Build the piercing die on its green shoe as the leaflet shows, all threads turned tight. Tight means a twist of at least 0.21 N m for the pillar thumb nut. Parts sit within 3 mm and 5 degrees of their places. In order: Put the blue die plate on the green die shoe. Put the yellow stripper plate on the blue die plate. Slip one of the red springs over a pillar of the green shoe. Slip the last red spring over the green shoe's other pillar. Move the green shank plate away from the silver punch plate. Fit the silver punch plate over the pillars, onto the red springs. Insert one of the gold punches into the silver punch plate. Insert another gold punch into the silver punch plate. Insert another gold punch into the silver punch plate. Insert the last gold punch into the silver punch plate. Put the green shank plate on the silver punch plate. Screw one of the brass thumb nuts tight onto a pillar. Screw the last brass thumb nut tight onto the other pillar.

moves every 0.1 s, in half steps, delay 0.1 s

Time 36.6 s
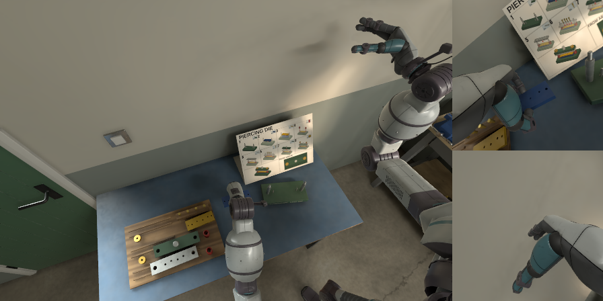C557 R601601429409500541541495591119t521486652i530630654m506630655e660717388 L503764360499600503531503405026t523474636i524410638m509445579e516760231

L534446506
L557448512500506500500
L580448519500510500500
L597456523500512500500
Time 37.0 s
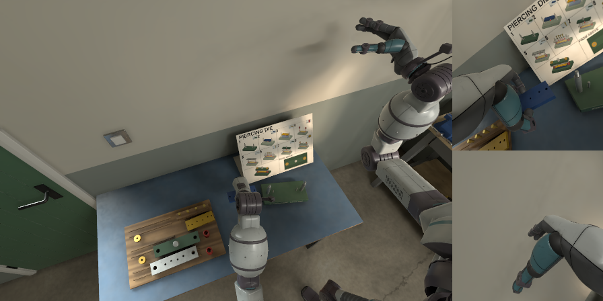C557 R601601429409500541541495591119t521486652i530630654m506630655e660717388 L513754362499600504527504404026t523474636i524410638m509445579e517758237

L605466525500510500500e502486542
L609474524498510500500e491478537
L607472524500510500500e480468540
L609474524500512498500e467454544
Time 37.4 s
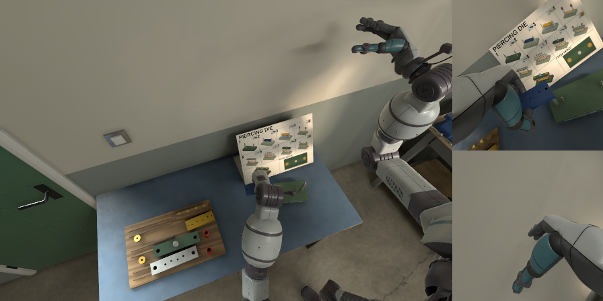C557 R602601429409500541541495591119t521486652i530630654m506630655e660717388 L535749367498600503520504402026t523474636i524410638m509445579e516755246

L607476524499512498500e470454546
L603484525498512500500e499472549
L601500524500512498500e526498545
L582526518500508498500
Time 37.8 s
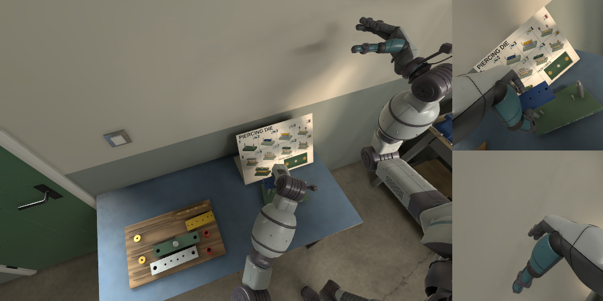C557 R601602429409500541541495591119t521486652i530630654m506630655e660717387 L556747372499600503512503401026t523474636i524410638m509445579e515749255

L555544511
L530558505
L512562503
L504560499
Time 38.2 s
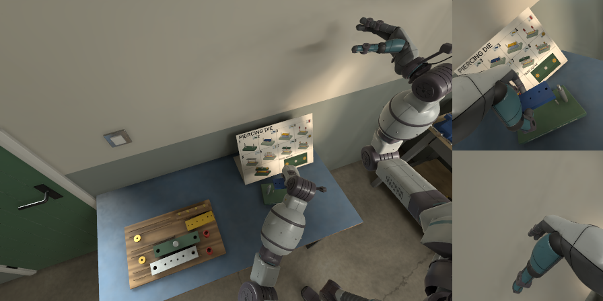C557 R602601429409500541541495591119t521486652i530630654m506630655e660717388 L565758374499600503510503401026t523474636i524410638m509445579e521754254

L500546500
L502526499
L500508500
hold
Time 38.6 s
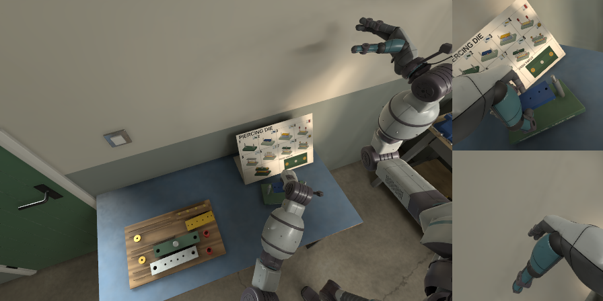C557 R602601429409500541541495591119t521486652i530630654m506630655e660717388 L565766374499600503510503401026t523474636i524410638m509445579e522757251

hold
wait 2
L500496498
L500500498
L500504498
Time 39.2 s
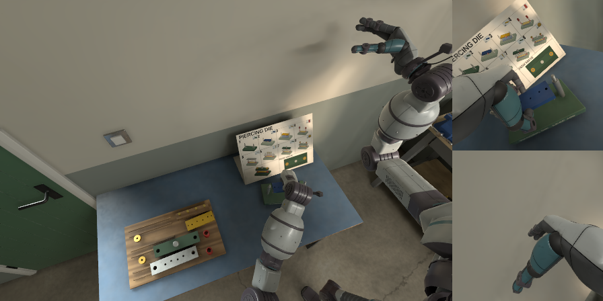C557 R602601429409500541541495591119t521486652i530630654m506630655e660717388 L565766374499600503510503401026t523474636i524410638m509445579e522757251

L500506500500502498500
L500506500
L500506500500500498500
L502508499
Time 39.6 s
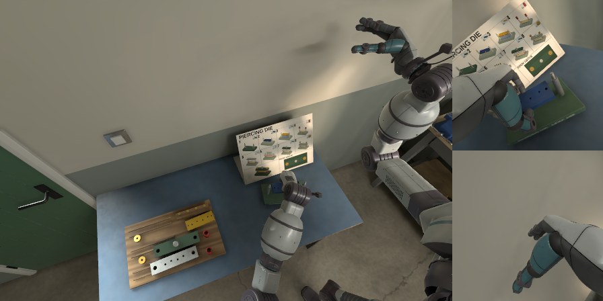C557 R602601429409500541541495591119t521486652i530630654m506630655e660717388 L565768374500600503510503401026t523474636i524410638m509445579e522757249

L500508498500500498500
L500506500500500498500
L500504500500500498500
L500506500
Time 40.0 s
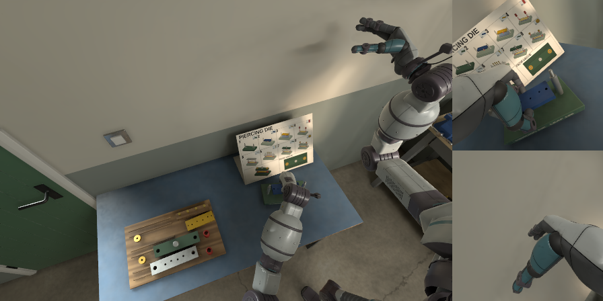C557 R602601429409500541541495591119t521486652i530630654m506630655e660717388 L565771374502600503510503401026t523474636i524410638m509445579e523758248

L500506500
L500506500
L500506498
L500508498
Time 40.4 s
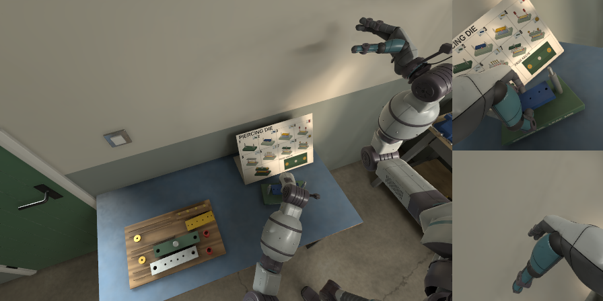C557 R602601429409500541541495591119t521486652i530630654m506630654e660717388 L565773374502600503510503401026t523474636i524410638m509445579e523759247

L500508498
L500506500e497498495
L500506500e497498495
L500506500e497500495
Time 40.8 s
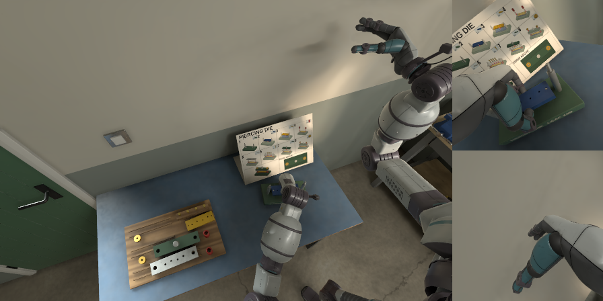C557 R602601429409500541541495591119t521486652i530630654m506630655e660717388 L565775374502600504510503401026t523474636i524410638m509445579e523759247

L500508498
L500506498
L500504500
L500506498
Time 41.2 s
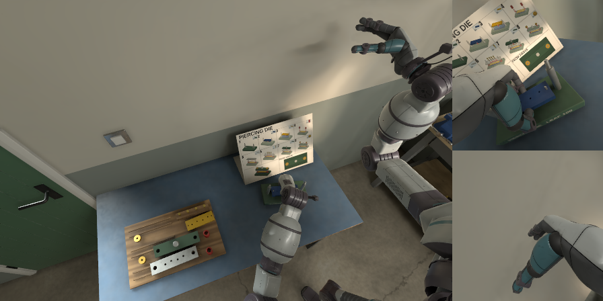C557 R602601429409500541541495591119t521486652i530630654m506630655e660717388 L565778374502600503510503401026t523474636i524410638m509445579e524760246

L500506498
L500506498
hold
hold
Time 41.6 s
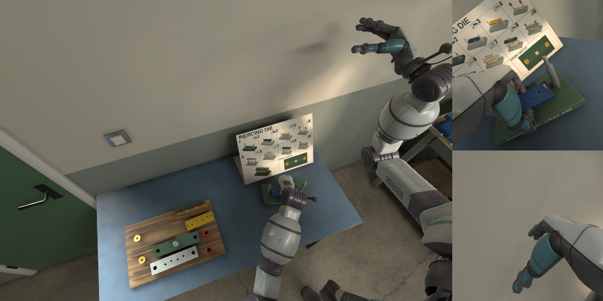C557 R602601429409500541541495591119t521486652i530630654m506630655e660717388 L565779374502600504510503401026t523473636i524410638m509445579e524760245

L500496500t502484495i502515495m500499499
Lt501490497i501510497m500500499
L500492500t500496499i500504499
L500486500t500500501i500500501m500501501
L500472500t500500502i500500502
L500460500t498500502i500500502
